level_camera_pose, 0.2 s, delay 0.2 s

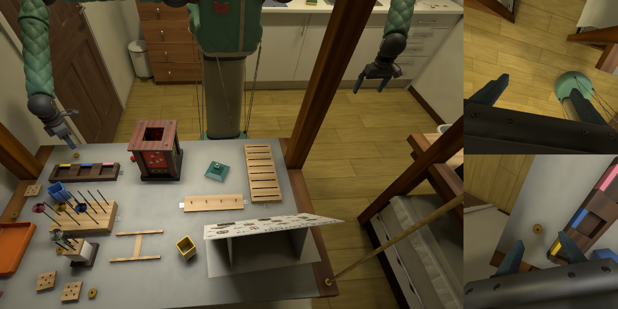R -702 831 724, 0 100 0, 73 0 -69, 62. L 647 652 927, 0 100 0, -99 0 -13, 110. Base. Camera 937, 3 78 63, 100 -3 0
R325708431500600500573500431062 L662663482500600500401500487110 B500500500

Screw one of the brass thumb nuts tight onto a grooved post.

R320718431500600500575500433062
